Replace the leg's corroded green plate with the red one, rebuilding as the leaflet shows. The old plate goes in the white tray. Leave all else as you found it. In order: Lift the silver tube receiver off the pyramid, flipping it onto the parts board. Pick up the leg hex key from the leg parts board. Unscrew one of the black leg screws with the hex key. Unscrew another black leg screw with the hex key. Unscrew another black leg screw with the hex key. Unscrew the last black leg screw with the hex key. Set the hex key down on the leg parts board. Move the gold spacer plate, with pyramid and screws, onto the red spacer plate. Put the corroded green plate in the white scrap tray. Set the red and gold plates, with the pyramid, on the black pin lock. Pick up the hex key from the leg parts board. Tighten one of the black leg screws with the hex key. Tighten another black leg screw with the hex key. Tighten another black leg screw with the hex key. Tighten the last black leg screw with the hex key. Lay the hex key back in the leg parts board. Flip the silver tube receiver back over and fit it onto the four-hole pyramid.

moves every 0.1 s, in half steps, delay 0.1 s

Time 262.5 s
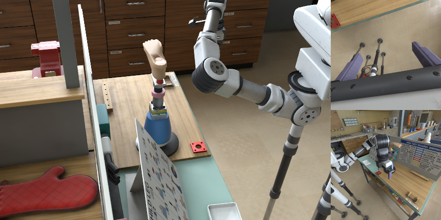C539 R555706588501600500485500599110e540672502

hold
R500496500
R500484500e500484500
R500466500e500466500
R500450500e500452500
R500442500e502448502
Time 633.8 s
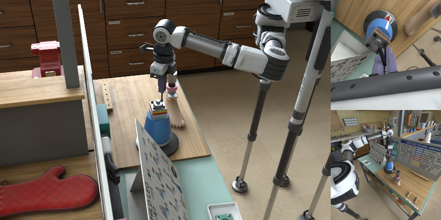C539 R504709534500600501561499579004e591670513

R500504502500628502500e504490501
R500504502500630500500
R500504502500630500500e496510499
R500504500500628500500e504492501
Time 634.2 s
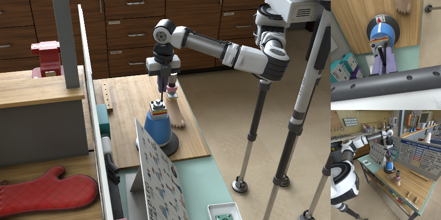C539 R504709534500600501600500503004e591670513

R500504500502628502500e504492501
R500504502500628502500
R500504502500628500500e497522497
R500504502500628500500
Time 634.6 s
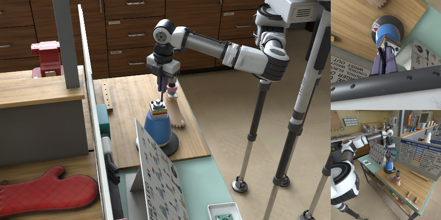C539 R505709534499600501566501425004e591670513

R500502500502620500500e497520497
R500494502502580500500
R500486502502526500500e500488502
R500484502500460500500e509456506
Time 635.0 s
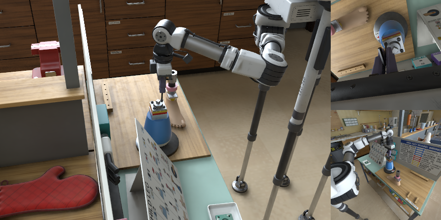C539 R504709534500600502505502400004e590672513

R500490500500412500500e513448507
R500496498500386500500e511458506
R500500500502380498500e507472506
R500500500502380498500
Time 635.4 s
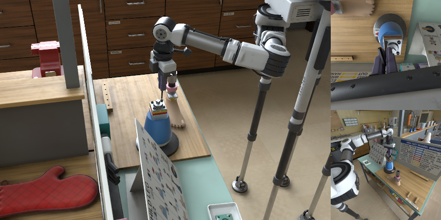C539 R504707534500600502567502426004e592663514

R500500500500380498500e505472507
R500500500500380498500
R500500500500380500500
R500500500500382500500
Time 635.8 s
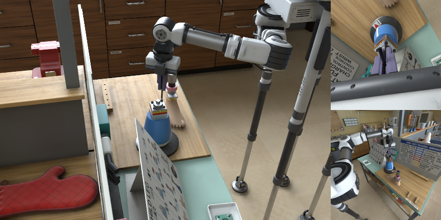C539 R504707534500600502599500489004e593659516

R500500498500382498500e505476507
R500498500500380498500
R500500500500380498500e502492502
R500500500500380500500
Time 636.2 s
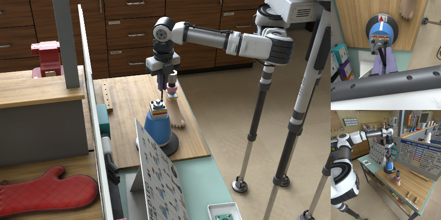C539 R504707534500600501575499566004e593655517

R500502500502380498500
R500498500502380498500e500502500
R500500500502380498500
R500500500500380498500e499512496
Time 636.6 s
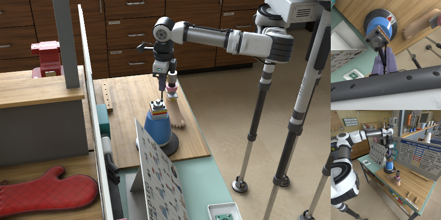C539 R504707534500600502503498600004e593656517

R500500500500380498500
R500500502500380500500
R500500500500380500500
R500500500500380498500e498508498
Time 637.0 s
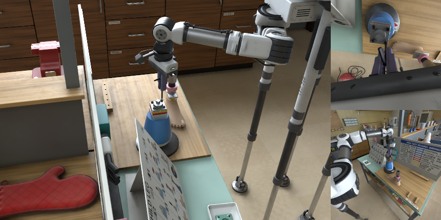C539 R504707534499600501421499562004e594654517

R500500498502380498500
R498500500502380498500
R500498498500380500500e500502500
R502500502500380500500
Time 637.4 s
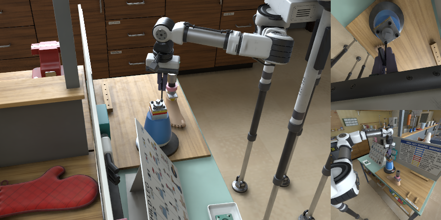C539 R504707534500600502401500484004e593655517

R500504500500388500500
R500504500500418498500
R500506500500456498500e501488504
R500510500500482500500
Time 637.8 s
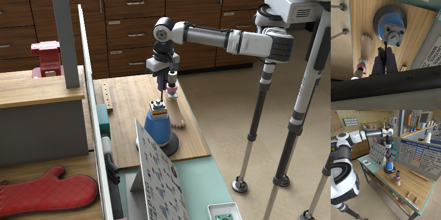C539 R504708534500600502426501433004e594654517

R500512500
R500510500
hold
hold
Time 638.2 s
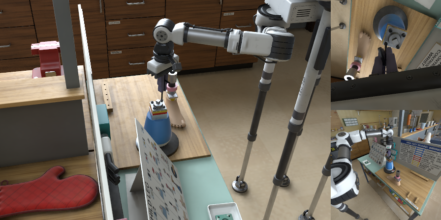C539 R504709534500600501428500430004e594653517

R500508500500548500500
R500508500500594500500e498528489
R500506500500620500500e496532489
R500504500500622500500
